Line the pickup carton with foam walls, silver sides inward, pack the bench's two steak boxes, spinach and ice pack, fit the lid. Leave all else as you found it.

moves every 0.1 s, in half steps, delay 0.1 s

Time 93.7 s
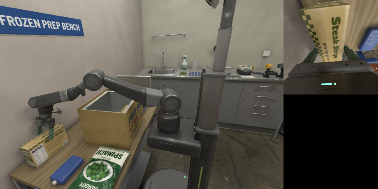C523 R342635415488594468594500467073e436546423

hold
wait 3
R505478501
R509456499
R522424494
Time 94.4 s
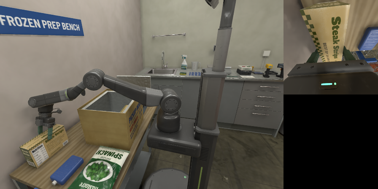C523 R343633415489594468594500467073e436546423

R540404489
R553396487
R560400482
R561402481
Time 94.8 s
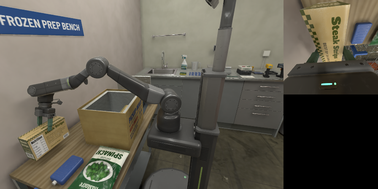C523 R353612412488594468594500467073e447525421

R561400481
R561400481
R561402481500498500500
R561402481
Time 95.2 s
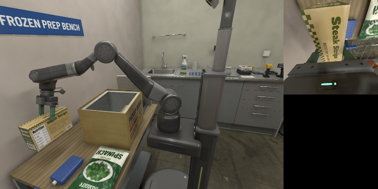C523 R364594408489594468594500467073e458511420

R561400481
R561400481
R563402485
R566406493
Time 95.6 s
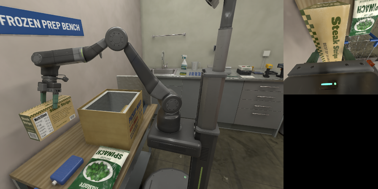C523 R377574404489594468595500468073e473498419

R570412504
R575434531
R579460560498498501500
R578482579500496500500
